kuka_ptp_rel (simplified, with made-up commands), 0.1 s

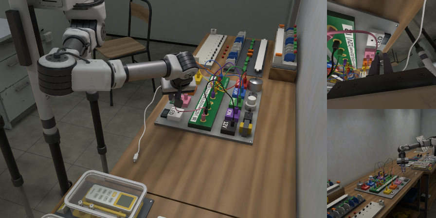R joints 78 93 -97 126 -57 74 103, 549 9 104, -29 49 -82, -88 -48 2, 11. Torso joints 641. Base. Camera 799 -908 677, -25 80 -55, 95 30 0

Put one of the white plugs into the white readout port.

GRIP(0.0)
